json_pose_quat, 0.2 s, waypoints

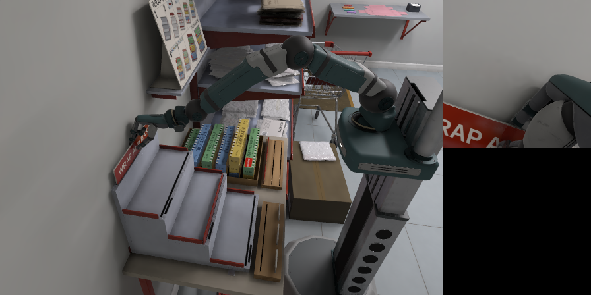R 844 251 1232, 50 43 -75, 86 -14 49, 8, tips 15 27 124, 17 54 126, 6 45 63. Base. Camera 406 985 1845, 15 -77 -62, -98 -18 -1
{"arm": {"position": [0.844, 0.251, 1.232], "rotation": [0.025, 0.668, 0.656, 0.350], "gripper": 0.008, "thumb": [0.015, 0.027, 0.124], "index": [0.017, 0.054, 0.126], "middle": [0.006, 0.045, 0.063]}, "base": [0.000, 0.000, 0.000]}

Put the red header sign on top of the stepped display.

{"arm": {"position": [0.842, 0.251, 1.242], "index": [0.017, 0.054, 0.127]}}
